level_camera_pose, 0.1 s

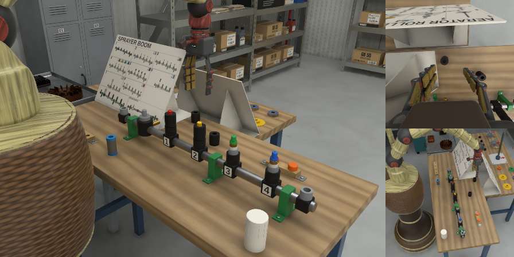R 23 413 1196, 0 100 -1, 72 -1 -70, 76. Base. Camera 558, 0 43 90, 100 0 0
R506603549500600499572499430076 B500500500

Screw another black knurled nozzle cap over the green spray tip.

R506612550500600499572500430076
